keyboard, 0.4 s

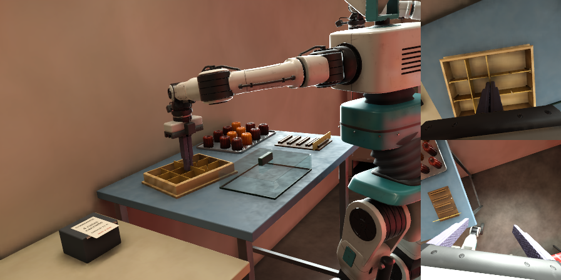R 589 251 1707, 0 100 0, 89 0 45, 128. L -122 464 1305, 0 100 0, 76 0 65, 1. Base. Camera 508, -3 28 96, 99 10 0

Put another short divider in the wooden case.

L> f9 x1
